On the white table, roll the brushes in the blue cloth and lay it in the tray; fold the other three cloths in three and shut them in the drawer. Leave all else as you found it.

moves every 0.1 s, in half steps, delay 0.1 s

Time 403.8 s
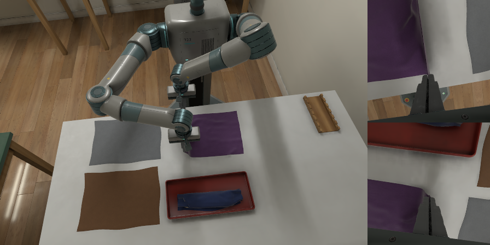C559 R493747363499600500400499492002e413678388 L490747419498600500400498493002e560631411

R550484503498502508500 L553484507498502508500
R552486504499502511500 L555486508500502509500
R552490504497502510500e572482483 L556490508500502509500
R552494504498502513500 L555494508499502511500
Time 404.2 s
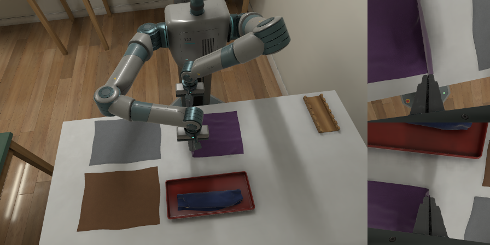C559 R501745363494600500400494494002e423675385 L498745420494600499400494494002e571628413

R552498504498500513500 L555500508499500511500
R554506505497500514500 L555508508498500513500
R554514505496500516500 L555516506499500515500
R554520505495500518500 L555520506499500515500
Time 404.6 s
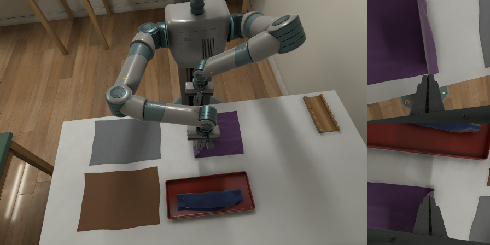C559 R509746364487599499401487494002e436674383 L507745420487599498401487494002e583628414

R554524505495500518500 L555526508498500517500
R549526505496500516500 L550526508498500517500
R543526504497500514500 L543528508499500515500e577534503
R537526503498500513500 L537528507499500515500
